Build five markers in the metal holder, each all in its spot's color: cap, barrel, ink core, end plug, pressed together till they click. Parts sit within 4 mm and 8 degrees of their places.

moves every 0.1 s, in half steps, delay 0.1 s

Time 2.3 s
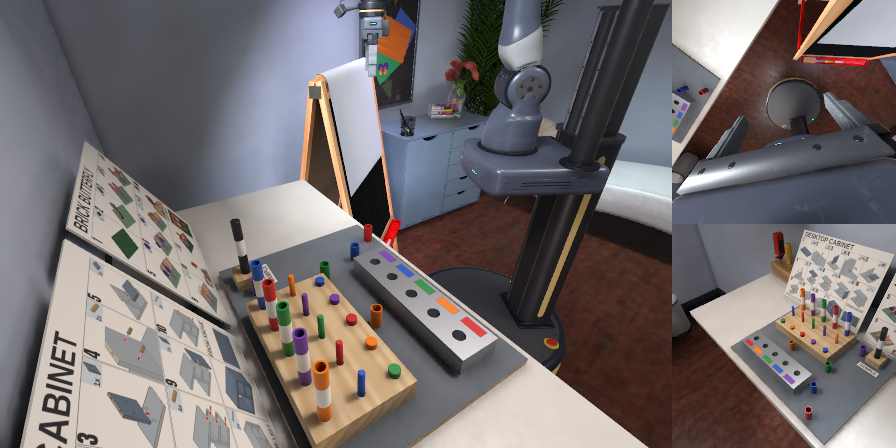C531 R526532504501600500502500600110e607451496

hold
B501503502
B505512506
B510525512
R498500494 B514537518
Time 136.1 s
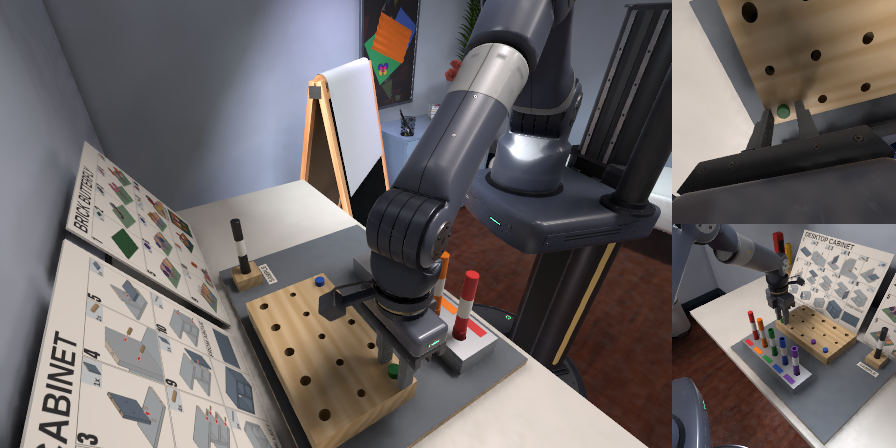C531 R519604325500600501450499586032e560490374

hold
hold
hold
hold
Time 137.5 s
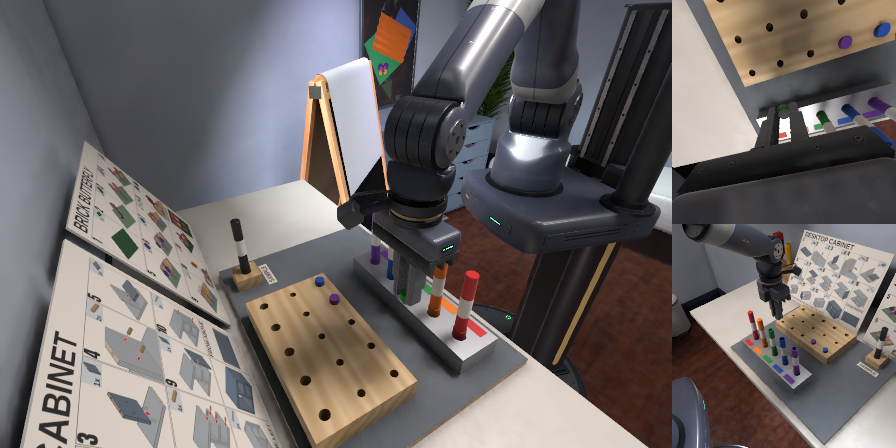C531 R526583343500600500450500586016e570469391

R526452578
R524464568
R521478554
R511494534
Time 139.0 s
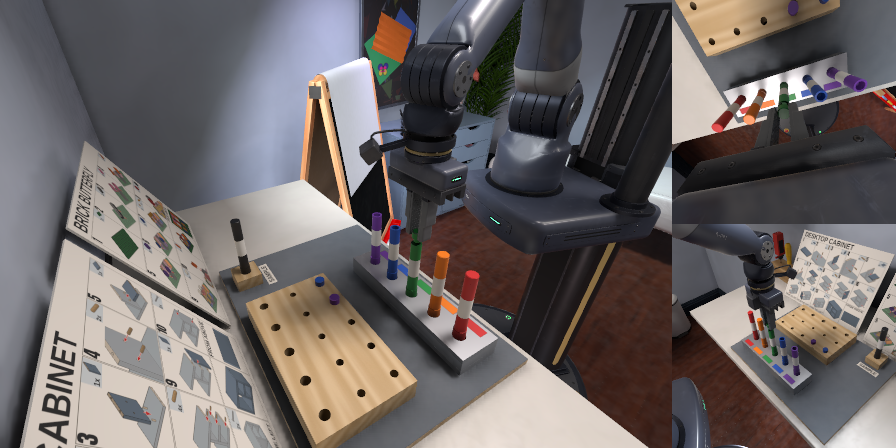C531 R533574364500600501450500586016e579458406

R501510502
R501512502
R501516502
R501518502
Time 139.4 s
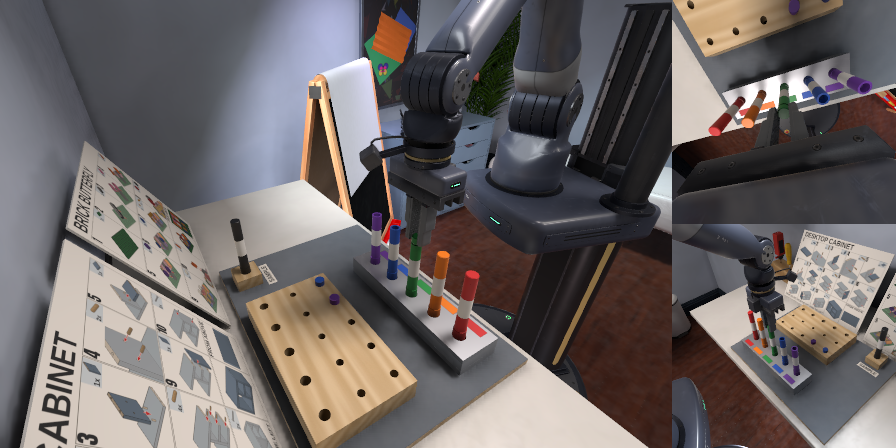C531 R533576364500600500450500586016e578459405

R501520502
hold
R501506504
R501494504
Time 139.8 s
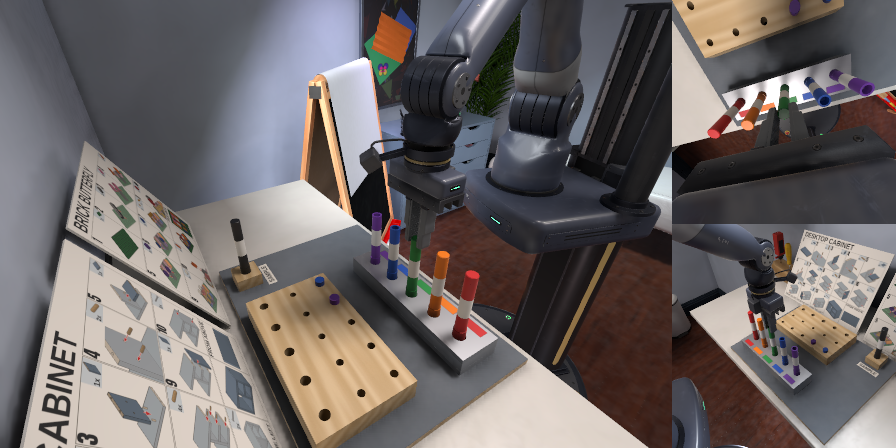C531 R533577364499600500450500586017e578459405

R501490502
R501490502
hold
hold
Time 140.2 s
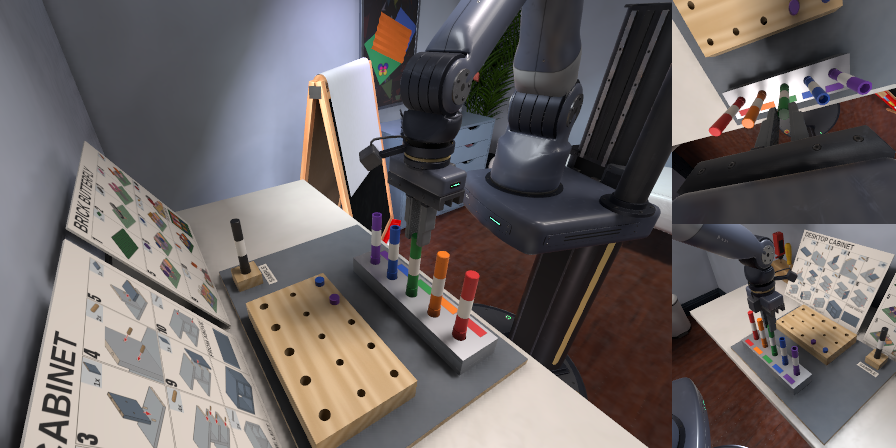C531 R533576364500600500450500586016e579459406

R501498502
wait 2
R501504502498500501500
R501508502496500501516
R501506502
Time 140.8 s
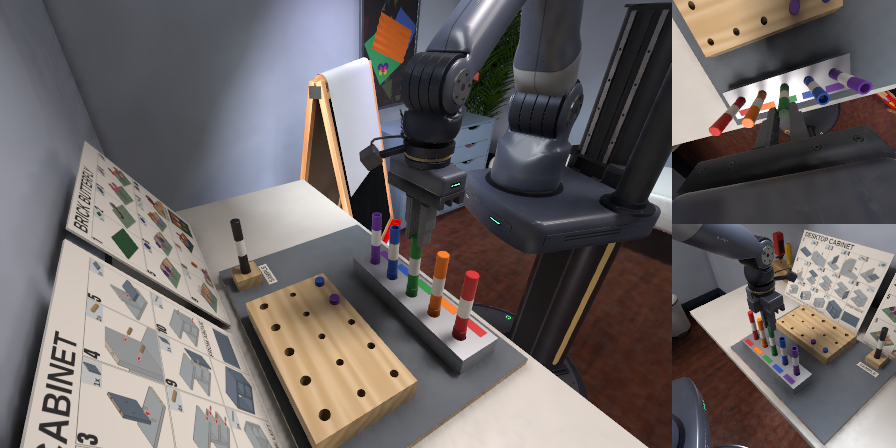C531 R533576364500600499450500586017e579459406

hold
hold
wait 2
R488496496502500499500
R469496491504500499500
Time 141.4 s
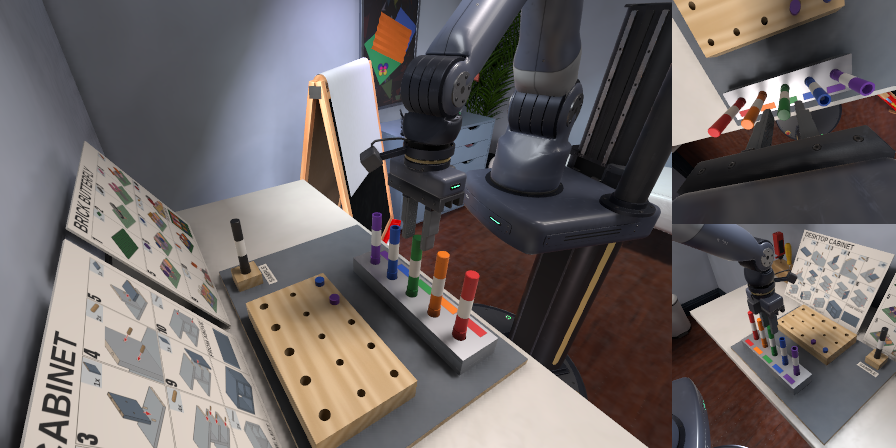C531 R533577364499600499450501586032e578459405

R442502488
R419510491
R410526500
R409540514500500500500
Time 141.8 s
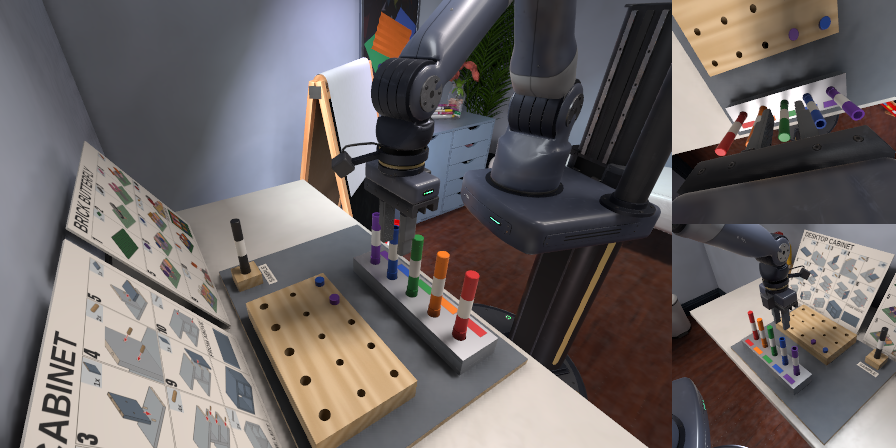C531 R521577361500600501450500586032e571464402

R418552525
R424560531
R435562536
R443562535
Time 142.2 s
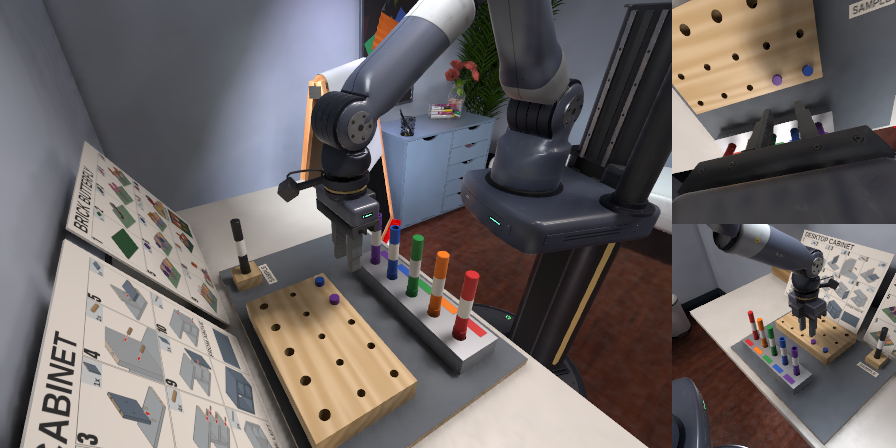C531 R503588365501600501450500586032e556474399

R460554529
R473546523
R486530514
R496520506
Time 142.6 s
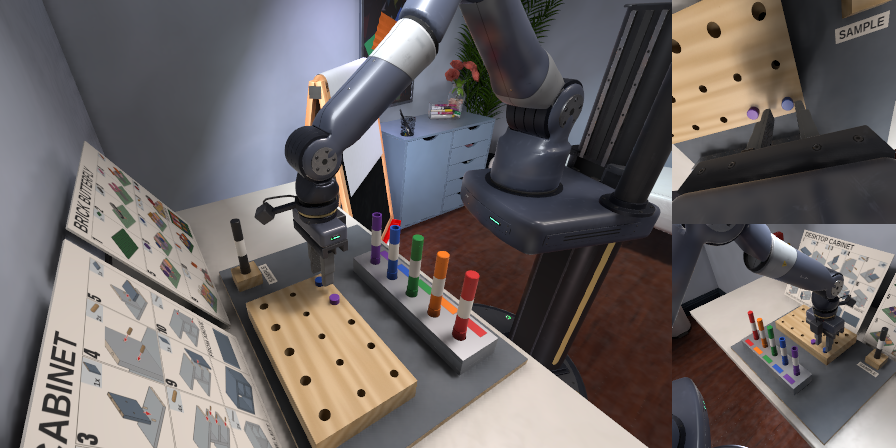C531 R493601371501600500450500586032e546483400

hold
hold
hold
hold
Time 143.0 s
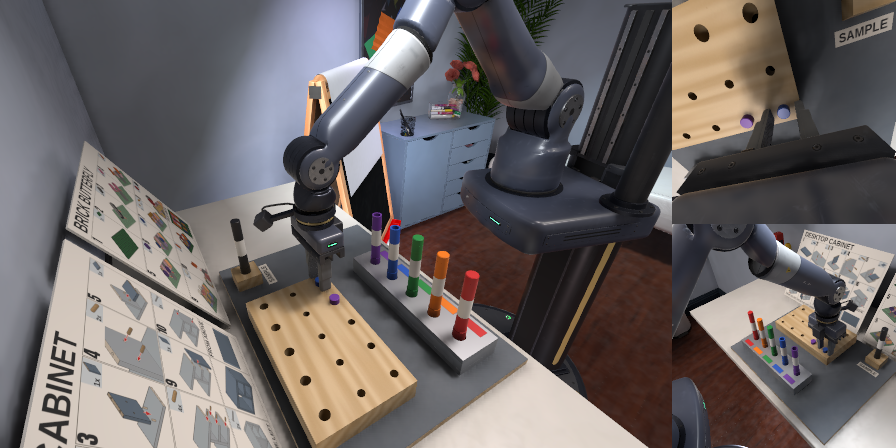C531 R492604372501600500450500586032e545485400

R501500502500500500467
hold
R503500501
hold
hold
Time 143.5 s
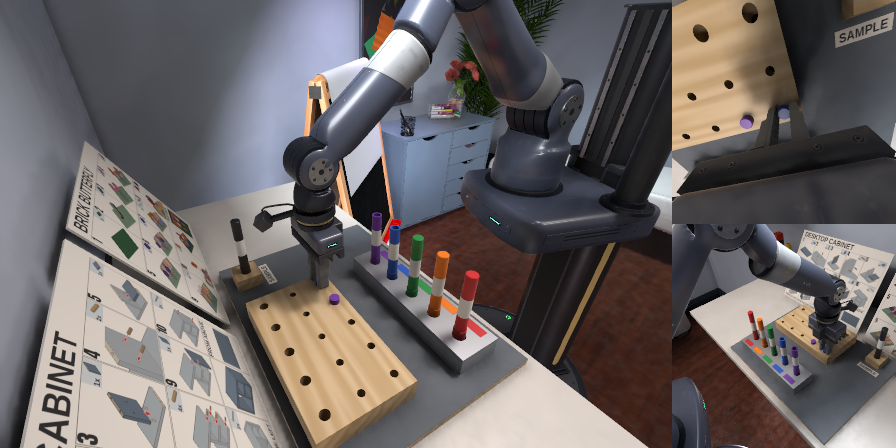C531 R492604372501600501450500586017e545485399

hold
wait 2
R503486501
R507470502
R524448506
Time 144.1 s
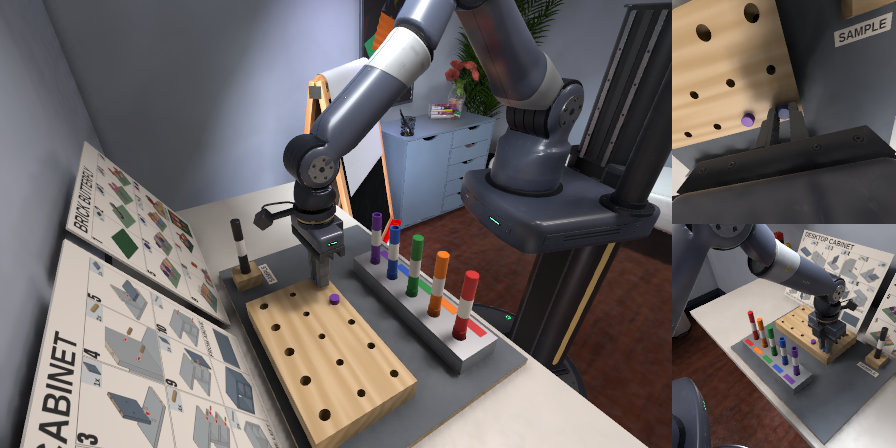C531 R492602372501600501450500586016e545485400

R543434507
R559426507
R566430509
R571432511
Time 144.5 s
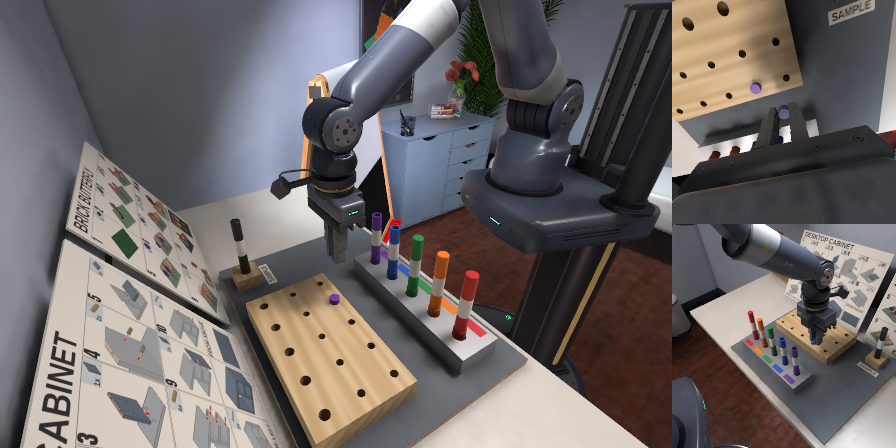C531 R502588373500600500450500586016e555474403

R575436512
R573444510
R566454511
R557468508
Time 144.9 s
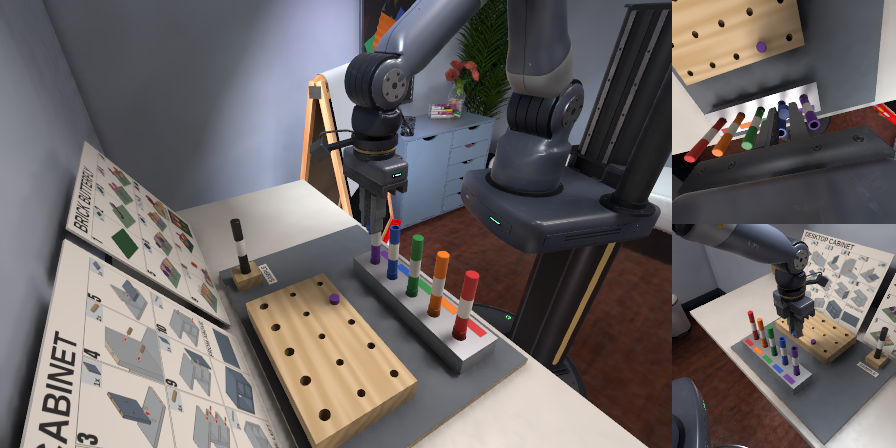C531 R517575375500600501450500586016e570462408

R545480506
R529496504
R516506502
R505506502
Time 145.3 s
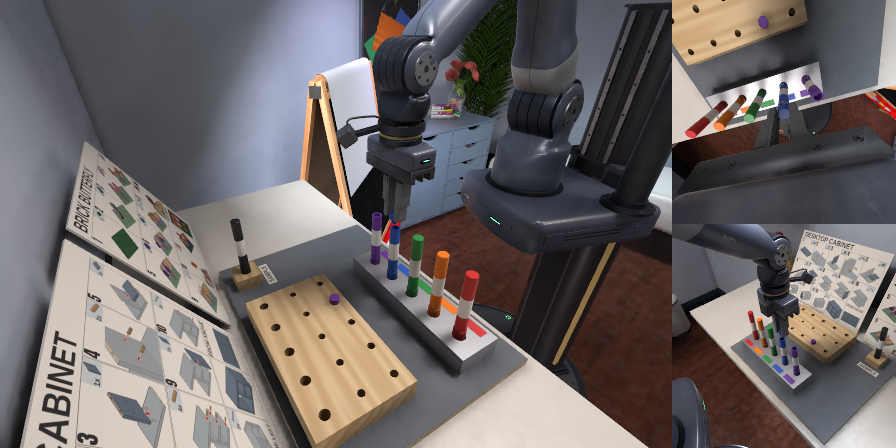C531 R526572376500600501450500586016e578457412

R501504502
hold
hold
hold
R501502502
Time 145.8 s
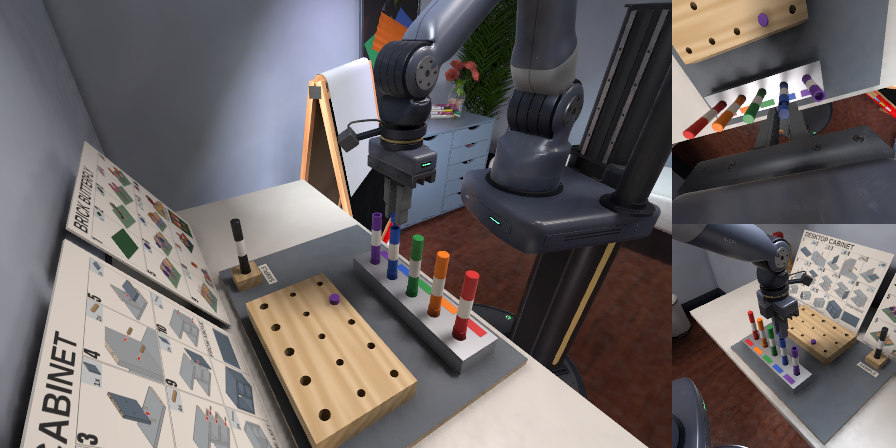C531 R526573376501600501450500586016e578458411

R501506502497500499500
R501508502
R501508502
R503510501
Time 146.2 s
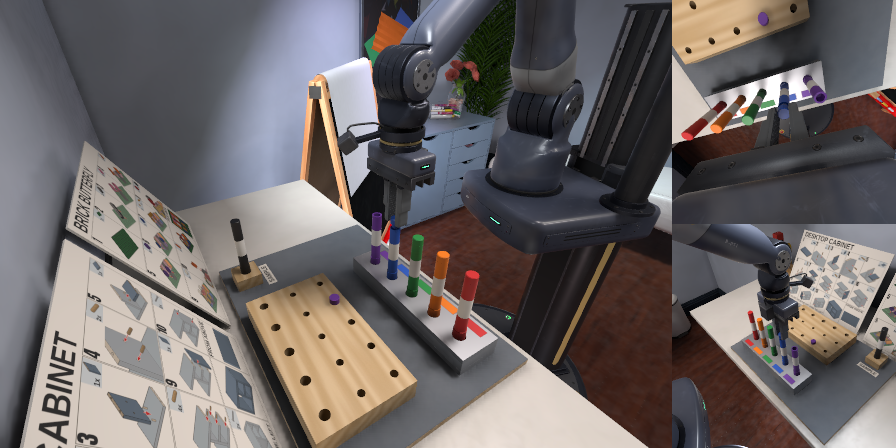C531 R526575376501600500450501586016e577458411

R503512501
R501516502
R501518502
R501520504
